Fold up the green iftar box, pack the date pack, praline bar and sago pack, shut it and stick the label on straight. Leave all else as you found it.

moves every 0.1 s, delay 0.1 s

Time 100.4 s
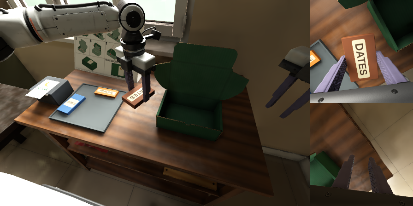C546 R592582321500600500544500410034e618520250 L487592350500600500577500436069e417525322 E517547

L552499492501482499500e545494506
L552499492501482499500e545496503
L552499493500483499500
L552499493500488499500
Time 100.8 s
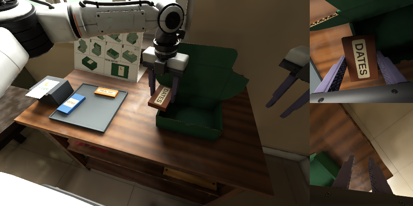C546 R592581321500600500544500410034e618520250 L509591346499600499591500459069e438523325 E517547

L552499493501494500500
L552502493
L550507493501500499500e548504486
L537523494
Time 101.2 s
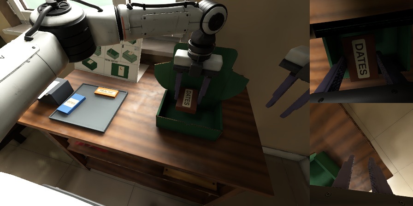C546 R592581321500600500544500410034e618520251 L532591343499600499596501470069e461525321 E517547

L523538497
L511549499
L504549500
L501535500
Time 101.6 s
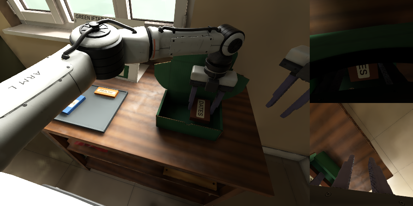C546 R592581321499600500544500410034e618520250 L544606341500600500596500470069e473533317 E517547

L500518500500500500510
L500506500
hold
hold
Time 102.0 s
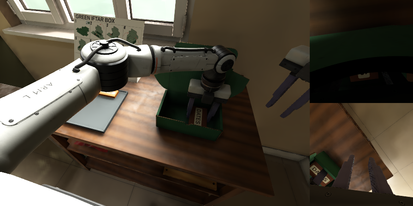C546 R592581321499600500544500410034e618520251 L544616341500600500596500470071e474538317 E517547

hold
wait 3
L499500500
hold
hold
